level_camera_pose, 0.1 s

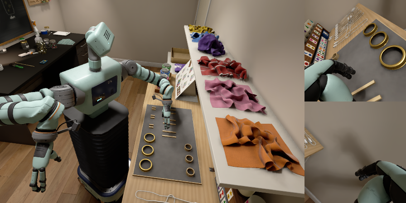R -283 531 291, 0 100 0, -10 0 -100, 81, tips 13 -10 103, 18 89 104, 3 90 105. L 134 751 783, -1 100 6, -18 -6 98, 81, tips 13 11 103, 18 -89 104, 3 -89 105. Base. Camera 852, 4 61 79, 100 -7 0
R429633323500600500490500400081t500500500i500500500m500500500 L534688446499600506482494598081t500500500i500500500m500500500 B500500500

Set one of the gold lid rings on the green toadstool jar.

R429633323500600500491500400081 L528690431500600503481497598081
